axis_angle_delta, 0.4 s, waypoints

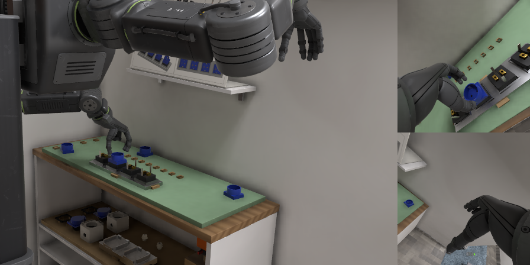R 400 -405 455, 0 0 -100, 100 0 0, 81, tips 13 -10 103, 18 89 104, 3 90 105, -11 90 102, -24 88 86. L 400 204 88, 0 2 -100, -100 3 0, 49, tips 13 -8 104, 20 -70 105, 6 -70 105, -9 -34 55, -18 -33 50. Base. Camera -501 -945 550, 72 64 -26, 68 -73 6

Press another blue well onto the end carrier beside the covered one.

right position: 0.0 0.0 0.0
left position: 12.3 5.0 0.5; rotation: -0.02 0.00 1.00 27.3; gripper: 4.9; thumb: 0.0 0.0 0.0; middle: 0.0 0.0 0.0; ring: 0.0 0.0 0.0; little: 0.0 0.0 0.0
base: 0.0 0.0 0.0
